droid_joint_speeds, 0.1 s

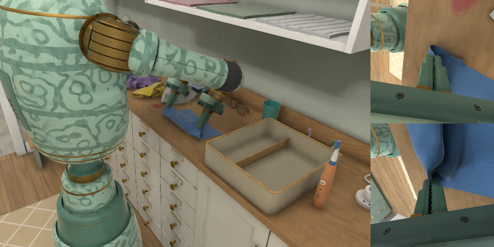R joints 76 17 -98 65 -113 112 -80, 420 -115 46, -54 1 -84, 84 0 -54, 2. L joints 77 16 -101 64 141 -109 -8, 418 105 43, -54 -1 -84, 84 0 -54, 2. Torso joints 385. Base. Camera -200 -851 600, 52 70 -49, 81 -58 3

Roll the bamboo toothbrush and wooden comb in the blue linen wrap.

[-0.03, 0.22, 0.09, 0.52, -0.15, -0.24, 0.42, 0.99, 0.03, 0.19, 0.01, 0.49, -0.35, 0.29, 0.16, 0.98, 0.000, 0.000, 0.000, 0.00]
